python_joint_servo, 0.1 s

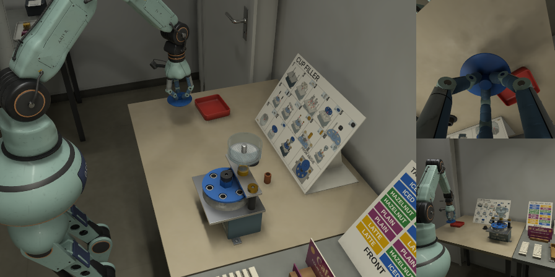R joints -25 36 99 -3 40 -2, 464 225 924, 0 1 -100, 87 49 0, 15, tips 0 -16 146, 13 8 146, -14 8 146. Torso joints 308. Base. Camera 213 -1031 1727, 22 75 -62, 96 -29 -2
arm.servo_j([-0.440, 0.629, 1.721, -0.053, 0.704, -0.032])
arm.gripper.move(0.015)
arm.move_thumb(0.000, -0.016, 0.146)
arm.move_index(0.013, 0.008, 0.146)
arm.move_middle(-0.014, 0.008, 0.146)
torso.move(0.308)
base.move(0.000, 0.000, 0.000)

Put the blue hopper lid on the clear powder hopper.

arm.servo_j([-0.357, 0.557, 1.762, -0.046, 0.737, -0.121])
arm.gripper.move(0.001)
arm.move_thumb(0.000, -0.003, 0.140)
arm.move_index(-0.004, -0.002, 0.136)
arm.move_middle(0.003, -0.001, 0.137)
